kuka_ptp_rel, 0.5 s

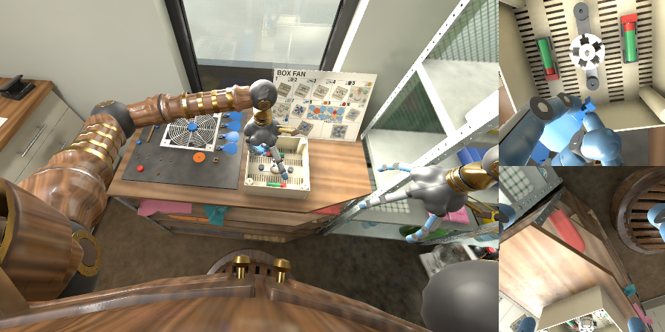R joints -69 -55 90 144 73 -109 -75, 366 -420 212, 9 15 -99, -25 96 12, 195, tips 0 -110 179, 109 0 179, 0 109 179, -109 0 179. L joints 31 66 -93 112 65 -93 115, 570 -3 132, 3 -6 -100, -82 -57 1, 106, tips 0 151 152, 14 0 181, 0 26 114, -16 0 181. Torso joints 413. Base. Head 6 60. Camera 101 4 821, 49 5 -87, 10 -100 0

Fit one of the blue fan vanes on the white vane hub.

R: PTP_REL {A1 -0.06, A2 0.00, A3 0.01, A4 0.07, A5 -0.01, A6 -0.03, A7 0.11}
L: PTP_REL {A1 -2.89, A2 -6.22, A3 0.76, A4 -3.68, A5 -6.38, A6 0.84, A7 21.88}
L: GRIP(105.6)
